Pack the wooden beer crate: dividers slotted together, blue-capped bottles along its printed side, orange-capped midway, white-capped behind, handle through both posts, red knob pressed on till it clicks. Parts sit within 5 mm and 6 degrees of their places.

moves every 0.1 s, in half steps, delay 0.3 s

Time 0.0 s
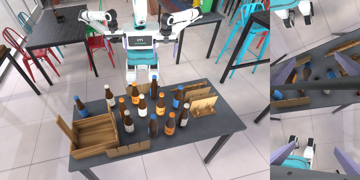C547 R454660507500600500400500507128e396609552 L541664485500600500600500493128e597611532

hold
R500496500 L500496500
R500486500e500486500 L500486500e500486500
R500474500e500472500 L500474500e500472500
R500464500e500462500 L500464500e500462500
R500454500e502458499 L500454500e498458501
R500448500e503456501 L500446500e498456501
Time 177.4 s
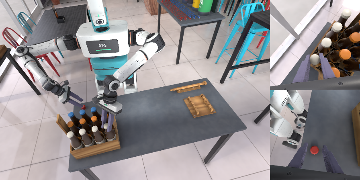C547 R384719430549587510520500402048e303631474 L447681354476591465418500557029e517600427

hold
L501486502
L500458500
L505430502
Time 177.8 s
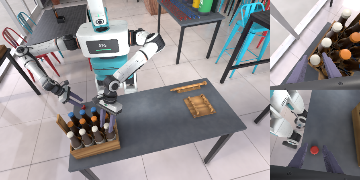C547 R384719430549587510520500402048e303631474 L447681354476591465418500557048e517601426

L515412503501502497500
L531408509503502496500
L546412515505504497500
L566434520505508497500
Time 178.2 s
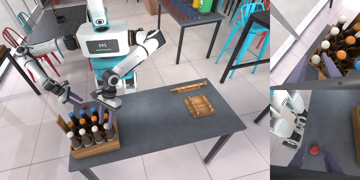C547 R384719430549587510520500402048e303631474 L448670354476591465418500557048e518597428

L583464527507510496500e557486532
L595494532508510494500
L597514536508510494500
L597528536509510495500
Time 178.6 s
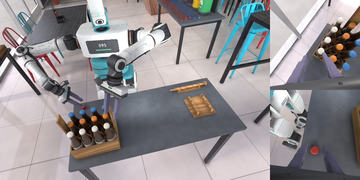C547 R384719430549587510520500402048e303631474 L460654358477592469420501561048e525592433

L595532537509510495500
L594532540508510494500
L594530540508510494500
L592530541509510495500e552524541
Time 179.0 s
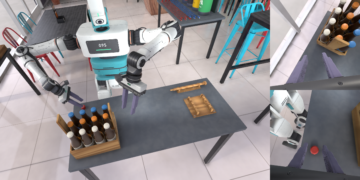C547 R384719430549587510520500402048e303631474 L481657366478595476425500566048e540593441

L592532543509510495500e549524543
L591532546509512495500e545524544
L592532548509512495500e543526545
L590530549507510496500e541530544
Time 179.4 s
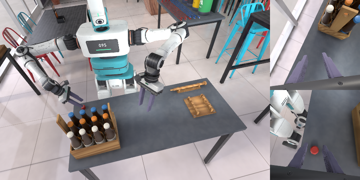C547 R384719430549587510520500402048e303631474 L502664375480596483431499572048e553599449

L590530549509510495500e535530543
L588530549509510495500e532530545
L587530552509510495500e528526546
L588532554509512495500e527536545
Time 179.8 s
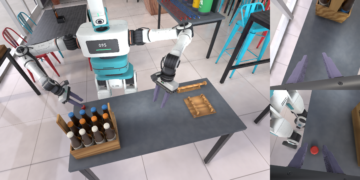C547 R384719430549587510520500402048e303631474 L522671385482598490437496578048e563605460

L586532555508512498500e525540545
L586532555508510498500e521534545
L585530558509510495500e516532541
L582530559509510495500
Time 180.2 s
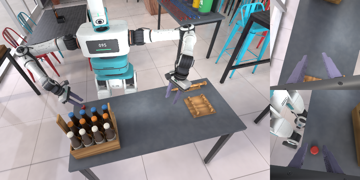C547 R384719430549587510520500402048e303631474 L541677396483599497444493583048e570613470

L580530560510510497500
L581530562510512497500
L582532564510512497500
L580532565508510498500
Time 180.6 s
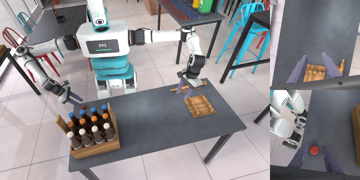C547 R384719430549587510520500402048e303631474 L560684409485599504450489586048e574620480

L578530566508510498500
L576528567508512498500
L576530569510512497500
L574530570510510497500
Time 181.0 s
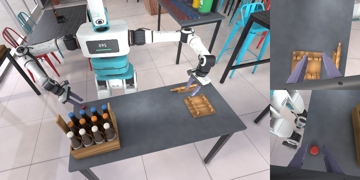C547 R384719430549587510520500402048e303631474 L578691423486598511458484589048e576627489

L574530570508510498500
L573530573508510498500
L571528574510512497500
L571528574510512497500
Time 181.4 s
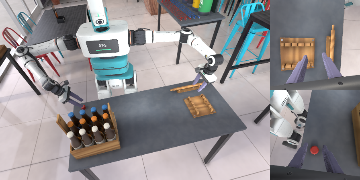C547 R384719430549587510520500402048e303631474 L595698439488598519465478591048e576631496

L571530574508510498500
L569530577509510500500
L567528578509510500500
L560528570508510498500
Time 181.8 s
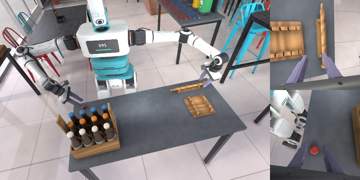C547 R384719430549587510520500402048e303631474 L610704455491596526473473592048e576633500

L550528560506508499500
L536528540504506498500
L518530518
L505524504502502499500
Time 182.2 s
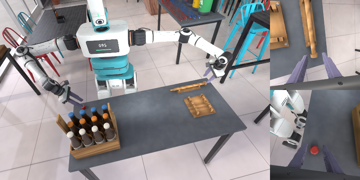C547 R384719430549587510520500402048e303631474 L624711471492594532480467592048e576633500

hold
hold
hold
hold
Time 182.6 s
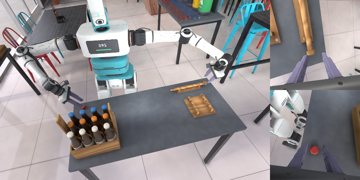C547 R384719430549587510520500402048e303631474 L628716475493594534482465592048e576632498

hold
L499502498
hold
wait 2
R500516500 L500516500
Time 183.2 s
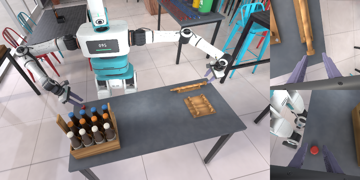C547 R384719430549587510520500402048e303631474 L628716475493594534482466592048e576632498

R500532500e503498487 L500532500500498500500
R500538500 L500536500
R501536497 L500536500
R500532500 L500532500
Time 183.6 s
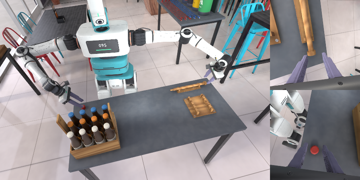C547 R384721430549587510520501402048e304631473 L627719475493594534482465592048e576632497

R498526501 L500526500
R500514500 L502516499
R500506500
L500500500
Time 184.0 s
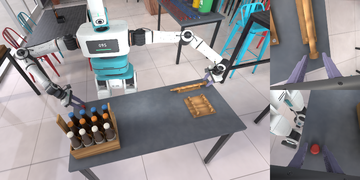C547 R384728430549587510520501402048e305632469 L627726475493594534481465592048e576631491

hold
hold
R500498500499502498460 L500500500500500500460
R500498500499502498460 L500500500500500500460
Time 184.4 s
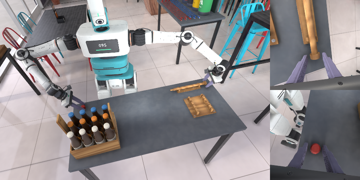C547 R384730430549587510520500402048e305633469 L627727475493594534481465592048e576631489

R500500500500500500460 L500500500500500500460
R500500500500500500460
R500500500500500500490 L500500500500500500464
R500500500500500500490
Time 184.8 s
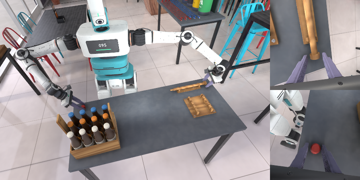C547 R384730430550586509519500402033e305633470 L627727475493594534481465592047e576631489

R500496500500500500490 L499496498
R501472497 L498474496
R500446491502504499500 L491450491
R498442479505516493500 L469442473496500500500e503500559
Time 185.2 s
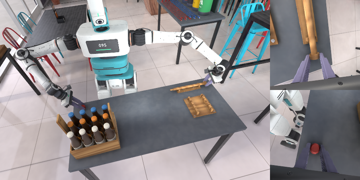C547 R384730430550586510519500402030e305633470 L627727475493594534481465592031e576631489

R497450463511526486500 L445444454495500498500
R497460454514530484500 L433448442495500498500
R498464452514532484500 L427456436494500501500
R499466453514530484500 L425460437492498502500
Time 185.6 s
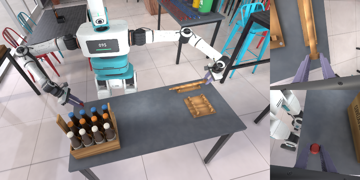C547 R384719427553584507511502401030e304631473 L623717471494595532481468593031e576632498

R497466454514530484500 L424460435492498502500
R495468455516530483500 L424458435494500501500
R497468454515528481500 L426458434494500501500
R497468454517528480500 L426460434492500502500
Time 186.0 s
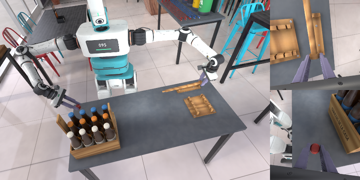C547 R383711416564576503488513402030e303630474 L607707457496596526480474594031e575632505

R497466454518528482500 L426460434492500502500
R497466454518526482500 L427460436493500499500
R497466454519524479500 L426458434493500499500
R494466454520524478500 L426458434492500502500
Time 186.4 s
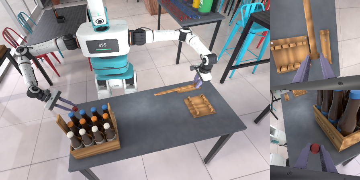C547 R382704406574567497470529409030e304631473 L591698442497598521480479596031e576631502

R494466454521524480500 L426460434492500502500
R497466454521522480500 L427460436493500499500
R494464454520522478500 L427458436493500499500
R494466454522522477500 L426458434491500500500
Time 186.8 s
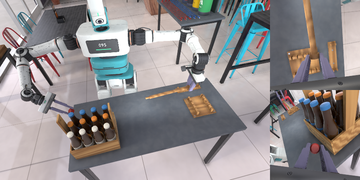C547 R381696396583556491460547421030e305631470 L575689428498599515479485597031e576628494

R495466455522520477500 L426458434491500500500
R495464455522518477500 L428458433491500500500e483470439
R494464454524518477500e512500476 L429458435491498500500e478464439
R494466454524516477500 L427458436491498500500
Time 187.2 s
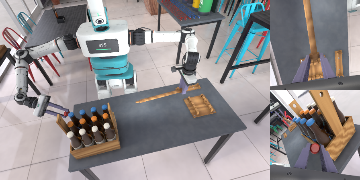C547 R380689386589543486458566438030e307632465 L559680414499600510479490597031e575624482

R494464454524516477500 L430462437493500499500
R495466455524516477500 L439468446493502499500
R493466456524514477500 L449472457494500501500
R493464456525512474500 L459482472
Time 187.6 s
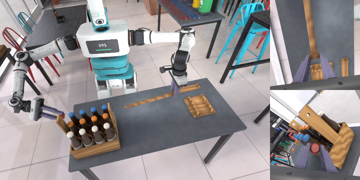C547 R379681376593530481464583456030e309633460 L543671400500600504478496597031e570617468

R494464454525512474500 L469492484498500501500
R494466454525510474500 L483498493
R493464456525508474500
R494466458523508475500
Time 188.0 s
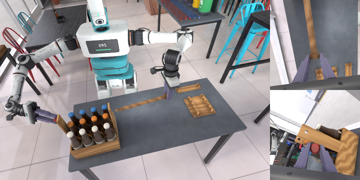C547 R377673366596516476478595477030e313635454 L532666392500600501478499597031e564613458

R500472464520506478500 L500500500
R511482478513504486500
R521490494505502493500
hold
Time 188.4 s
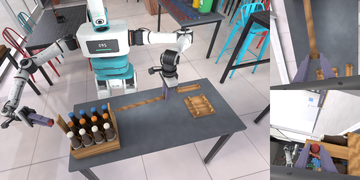C547 R376665357596503472496600495030e319638447 L531666391501600500478500598031e563612457

R503500501
hold
hold
hold
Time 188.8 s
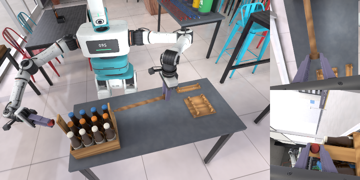C547 R379663355596499471501600500030e320639445 L531666391501600500478500598031e563612457

hold
L507500501497500508500
L513498503496500513500
L503498501497498513500
L489500496499498507500
L489500496499500503500
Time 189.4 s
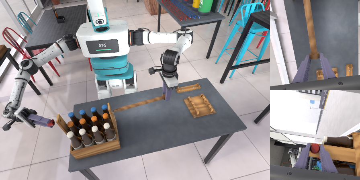C547 R379664355596499471501600500030e320639445 L531666391499600500478500598031e564613458

R500500500
L500500500
hold
hold
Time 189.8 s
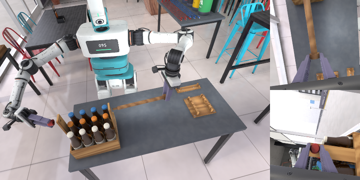C547 R379664355596499471501600500030e320639445 L530666391493600498477500597031e565614459

L496496502
L490492503501498502500
L479492499
L470498495
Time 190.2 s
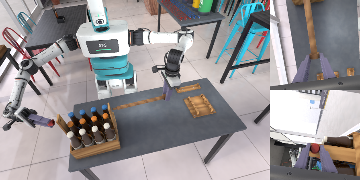C547 R379664355596499471501600500030e320639445 L530666391492600498477500597031e565614459

L467500492
L467500492
L472500494
L479500495e492488493
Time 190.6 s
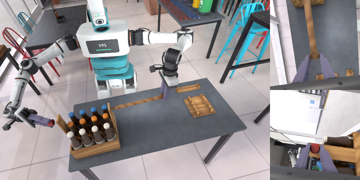C547 R379664355596499471501600500030e320639445 L526665391492600499476500597031e564613458

L489500496e496492497
hold
hold
hold
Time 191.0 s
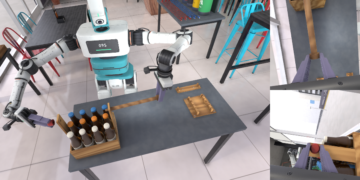C547 R379664355596499471501600500030e320639445 L520665389492600499477499597031e561612455

L475502495
L449504488
L431504483
L424504483
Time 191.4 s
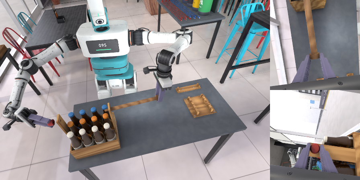C547 R379664355596499471501600500030e320639445 L520665389492600498477500597031e561611455

L419504483498500501500
L418502481
L419500483e452484459
L419500483
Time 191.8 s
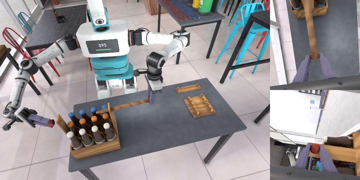C547 R379664355596499471501600500030e320639445 L506666386492600499477499597031e555610447

L420500480
L420500480
L421500482
L424500483
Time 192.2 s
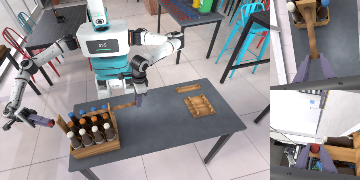C547 R379664355596499471501600500030e320639445 L488666382492600498476500597031e545607438

L439500486
L457500490
L478500496
hold
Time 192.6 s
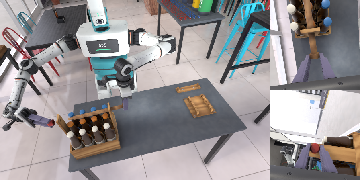C547 R379664355596499471501600500030e320639445 L471666378492600498476500597031e532606430

hold
hold
hold
L496498500
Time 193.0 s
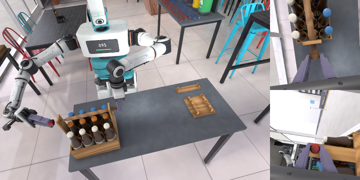C547 R379664355596499471501600500030e320639445 L465666376492600498476500597031e527606428

L490498498501502502500
L487498496
L487500496500502500500
L490500498
hold
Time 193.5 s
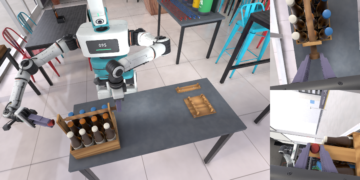C547 R379664355596499471501600500030e320639445 L464666376491600498477500597031e526606427

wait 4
L501498502
hold
hold
hold
R503500501 L490500498
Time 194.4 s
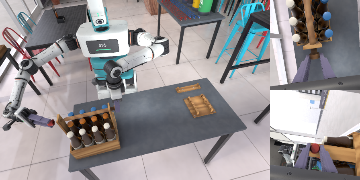C547 R379664355596499471501600500030e320639445 L463666376492600498477500597031e524606427

R507500501500502500500 L480500497
R510500502 L475500495
R510498502 L478500496
R513498503 L487500497
R513500504
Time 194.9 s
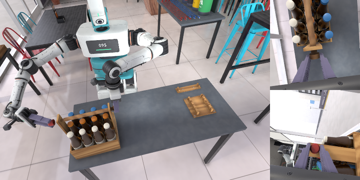C547 R380664355595499470501600500030e320639446 L461666375491600498477500597031e522606426

R513500504
R513500503 L500498500
R507500501
hold
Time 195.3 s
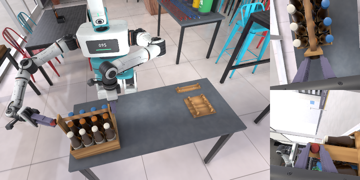C547 R382664356595499470501600500030e319638447 L458666375491600498477500597031e520606425

hold
hold
R505500502
R508500503
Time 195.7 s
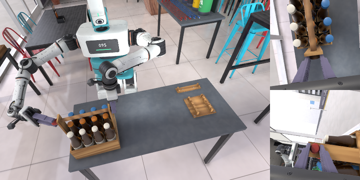C547 R384664356595499470501600500030e319638447 L458666375492600498477500597031e520606425

R510498502 L497500499
R508498503 L495500498
R511498504 L488500499
R516500505 L483500497
R521500505 L478500496
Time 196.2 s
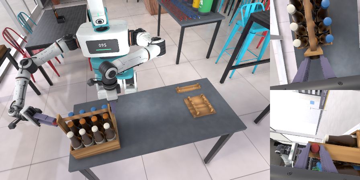C547 R385664356595499470500600500030e318638447 L458666374492600498477500597031e519606425

R524500508 L473498496
L473498496
L479498497
R518498504 L486498498
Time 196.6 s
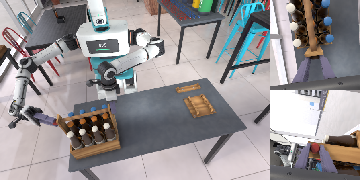C547 R385664356595500468500600500030e318638448 L458666374494600499477500597031e518606425

R511498504 L491498500
R505500502 L498498501e512494505
R501500502 L504498503
R496500500 L508498503
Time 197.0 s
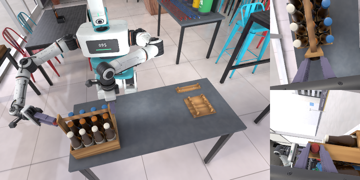C547 R386664356595500468500600500030e317638448 L457666374494600499477500597031e517606425

R492500497 L513500503
hold
hold
R490500498500502500525 L511502504503500496525
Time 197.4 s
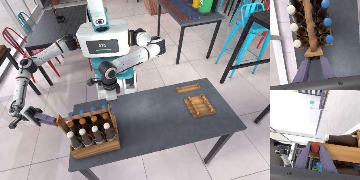C547 R386664356595499470501600500030e318638447 L457666374491600498477500597031e519605426

hold
hold
hold
L504500500
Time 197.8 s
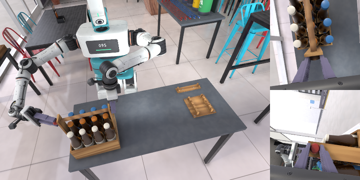C547 R386664356596499471501600500030e319638447 L457666374490599497478500597031e520605426

hold
R495500498 L503500501500500500500
R477500494 L523500506
R456498493 L545498513
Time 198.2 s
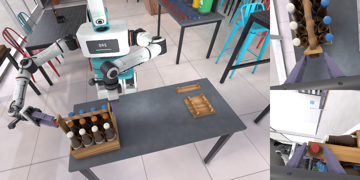C547 R385663356595499470501600500055e318638447 L459666375491600498477500597056e520605426

R441488508 L559492528
R431476524 L563484544
R429464541 L563474562
R436460551 L560470575
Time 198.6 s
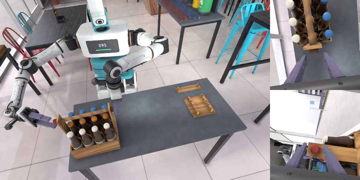C547 R380663355595499470501600500055e319639446 L464666376491600498477500597056e525605427

R453466544 L559470576
R468478530e482482527 L554472571
R485490514 L542478555
R496496505 L528484537
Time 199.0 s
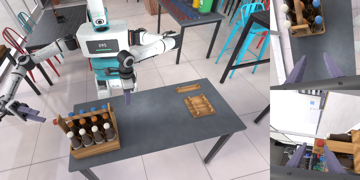C547 R365657363595500470500600500055e313635455 L477661389491600497477501597056e542604437

L514492518
L504498507
hold
hold
